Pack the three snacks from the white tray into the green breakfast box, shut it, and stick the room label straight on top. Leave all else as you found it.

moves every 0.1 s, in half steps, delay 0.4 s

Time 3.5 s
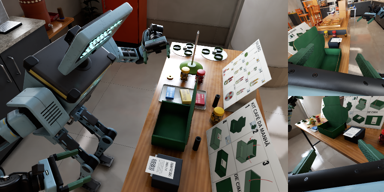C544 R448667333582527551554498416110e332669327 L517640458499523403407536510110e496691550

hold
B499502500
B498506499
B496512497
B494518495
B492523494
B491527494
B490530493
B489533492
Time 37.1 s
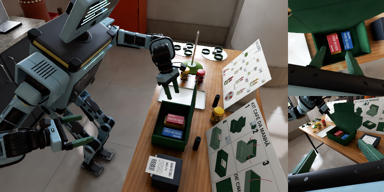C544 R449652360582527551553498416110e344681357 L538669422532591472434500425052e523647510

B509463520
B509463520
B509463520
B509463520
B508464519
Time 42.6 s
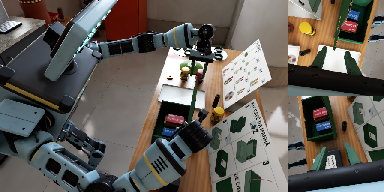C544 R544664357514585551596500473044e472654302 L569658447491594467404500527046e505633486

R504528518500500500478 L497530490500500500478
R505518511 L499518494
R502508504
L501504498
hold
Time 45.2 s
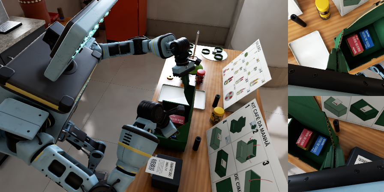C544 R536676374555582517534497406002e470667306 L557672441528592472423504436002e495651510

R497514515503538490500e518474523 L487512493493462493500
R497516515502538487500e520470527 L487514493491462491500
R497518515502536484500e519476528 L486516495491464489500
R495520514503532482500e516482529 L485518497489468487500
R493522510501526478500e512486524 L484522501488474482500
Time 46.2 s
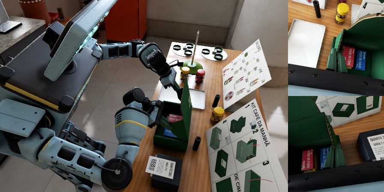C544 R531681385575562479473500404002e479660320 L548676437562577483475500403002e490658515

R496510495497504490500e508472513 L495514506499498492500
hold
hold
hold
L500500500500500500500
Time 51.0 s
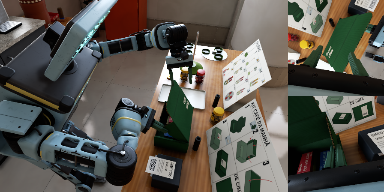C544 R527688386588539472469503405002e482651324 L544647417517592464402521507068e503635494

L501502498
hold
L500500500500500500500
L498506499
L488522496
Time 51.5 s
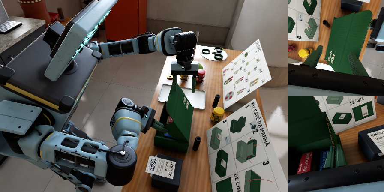C544 R527688386588539472469503405002e482651325 L546651411509595470405517525068e505634486

L476536495500502503500
L473544500501502506500
L475548504503500507500
L480556503503500507500
L487562501503500507492
L497562500503500507500
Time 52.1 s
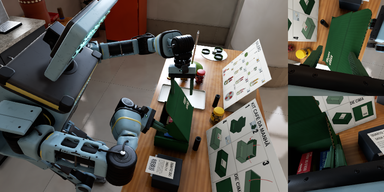C544 R527688386588539472469503405002e482651324 L543655410509595471405517525067e505637487

L506558499501500508488
L514552498501500508500
L520540497
L514524498502498501500
hold
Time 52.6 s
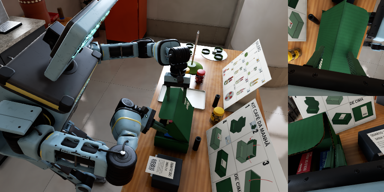C544 R527688385588538472469503405002e482652325 L539668411502596473404510526059e504644490

hold
R499500502502498501512
hold
hold
hold
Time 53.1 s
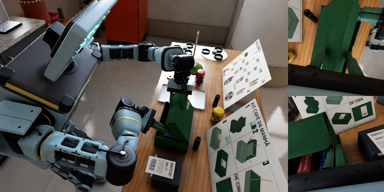C544 R527688385588539472468502405002e482651325 L541675411497597474404504526051e504647487

hold
R488500503e503492507
R466498510e506482516
R455494514e508474523 L502504501
R458496514500500500503e509472526
R469494495500498503500e504460505
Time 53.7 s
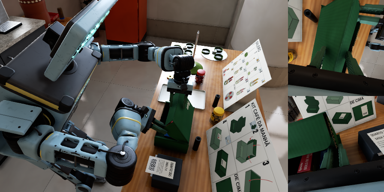C544 R527688386588539472469503405014e482651324 L541675411498597474404505526051e504647487

R482488470501492508500e495438466
R486486451503488512500e484418439 L499508502499500494500
R486484441504486515503e472412426 L493516503497500488500
R487484446502486514500e467432427 L489522505496500482500
R490488459502490511500e470460439 L489524505496500482500e488512538
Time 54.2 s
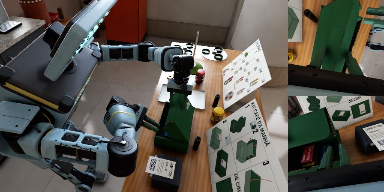C544 R517687387588540474470503405017e484644328 L541676411498596474404505526051e504647488

R495494476503494507500 L489524505496500482500e487512535
R500498490500498503500 L490524503496500482500
L490526503496500482500
L492528504496500482500
L492528504496500482500
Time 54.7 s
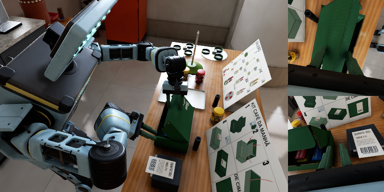C544 R513683374585550485481503402020e477625311 L539679411509595471405517526051e502649494

R500500500 L493528503496500482503
L495528504496500482500
L496528502496500482500
L495530504496500485500
L493530503498500489505
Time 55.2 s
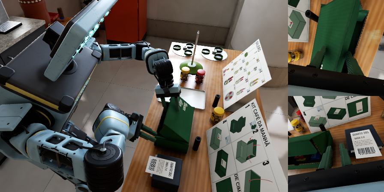C544 R513683372585551486482503402020e475625309 L536684412526590466410535524051e499654502

L493526503500498497500
L493514503501500508500
L494508501504500515503
L494504501506500516507
L493504500504500515500
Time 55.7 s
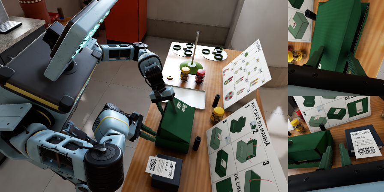C544 R513683372585551486482502402020e475625309 L534691413540583462417550523061e495659508

L492504501504500515504
L490506500504500515500
L490504500504500515505
L489506502504500515500
L490508503506500516500
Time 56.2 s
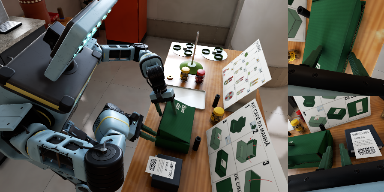C544 R513683372585552486482502402020e475625309 L532692413531588465412541524068e496659506

L492516501503500512500
L493524503501500508500
L493528503
L494526501
L497524500
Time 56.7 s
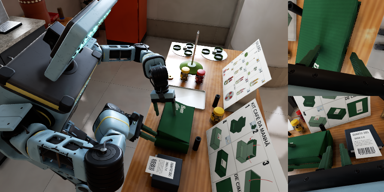C544 R513683372585552486482502402020e475625309 L530693414519593468407528525078e497658504

L497524500
L497520500
hold
hold
hold
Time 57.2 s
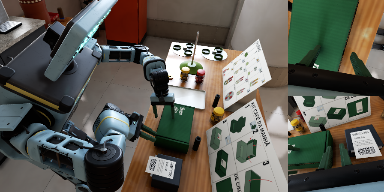C544 R513683372585552486482502402020e475625309 L529699414516594469406525525078e496661504

L499508502
L499488502
L504464505502500504479
L527448514496502505500
L549452528491502506460
L564462538488502506473
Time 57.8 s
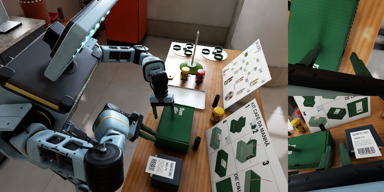C544 R513683372585551486482502402020e475625309 L528700414517593468407526525078e496662504

L571470541488502506467
L566476538489502505500
L560480533489502505483
L546484526492502504500
L532488518494502501500
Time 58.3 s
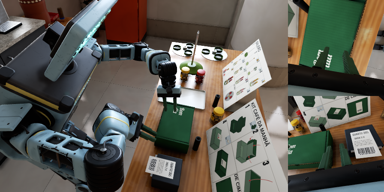C544 R513683372585551486482502402020e475625309 L538690420512592464406523525031e496657506

L516494509
L505498504500500500500
hold
hold
hold
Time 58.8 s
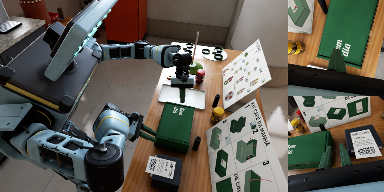C544 R513683372585552486482502402020e475625309 L552684428508589456406521526000e497655506

B501496497
B503488493
B504480489
B505474486
B506470483
R500500500 B506470482
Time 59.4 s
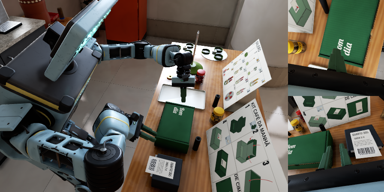C544 R513682372584551485482502402020e475625308 L553684428508589456406521526000e497655505

B506472484
B505475486
B504481489
B502490494
hold
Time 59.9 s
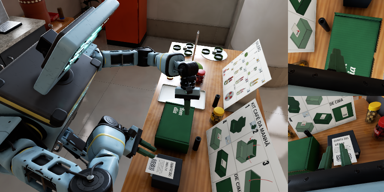C544 R511683350584552481476503403020e470625289 L554684404505589455407521531000e502655485

hold
hold
hold
hold
hold
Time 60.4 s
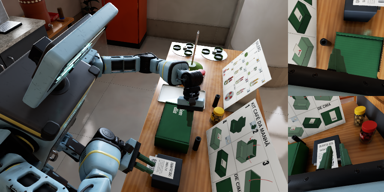C544 R509683337583552478473503404020e466625278 L554684389504589456408521534000e505655473

hold
hold
hold
R498502503492496501500
R495504506483492503500
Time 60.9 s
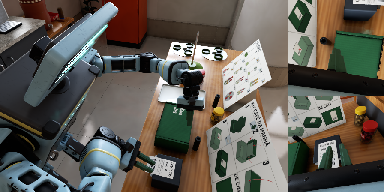C544 R509683338583552478473502404020e466625278 L554684390504589455408521534000e505655473

R491506509476488505500
R490506510471486506500
R490506510469486505500
R490508510469484505503e511478535
R490508510469484505500
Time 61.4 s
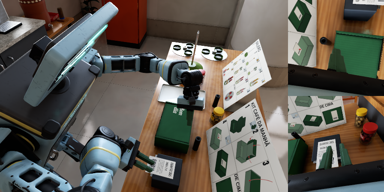C544 R509683339583551477477494403020e467624280 L554684390504589455408521534000e505655473

R490506510471486506503
R490506510470486508500
R489506512468484507503
R489508512469484505500
R490508510469486505503
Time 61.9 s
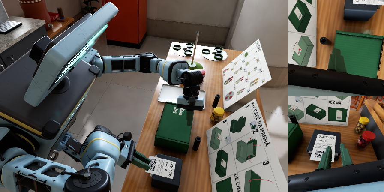C544 R506685342584548475492464407026e470619289 L554684390504589455408521534000e505655473

R490506510469486505500e507482542
R492506511471484506504
R491508513471484506500
R489508512468486507503
R490506510468486507500
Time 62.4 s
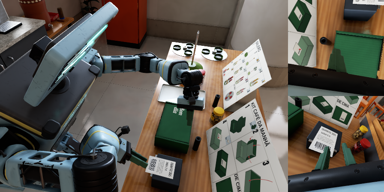C544 R503687344585545473506441420032e473616298 L554684390504589455408521534000e505655473

R490506510471486506500
R489508512471484506500
R489508512469484505500e501488543
R490506510469486505500e499488546
R492506511469486505500e499494539
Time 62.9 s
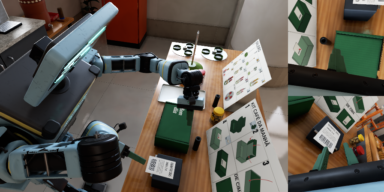C544 R500689348587542473522419445039e474613309 L554684390504589455408521534000e505655473

R492508511471486506500e502506524
R491506509474486506500e505516506
R493504507480490503500e507516500
R496504505486494502500e506514499
R499502504
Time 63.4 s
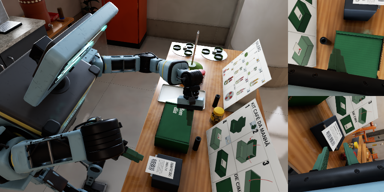C544 R498691351588539474532409475039e474610321 L554684390504589455408521534000e505655473

hold
hold
hold
R518518498500498500500
R535532496500496500500
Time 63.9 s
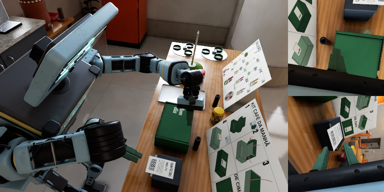C544 R497692353589537475536407490039e475614322 L554684390504589455408521534000e505655473

R539528494
R536516491500500500497
R533506492
R527502493500498500464
R518502496
hold
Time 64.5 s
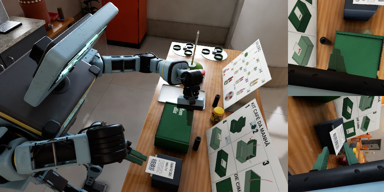C544 R503697352590537476536407490039e476616321 L554684390504589455408521534000e505655473

R502500501
hold
hold
R503482500
R508462499
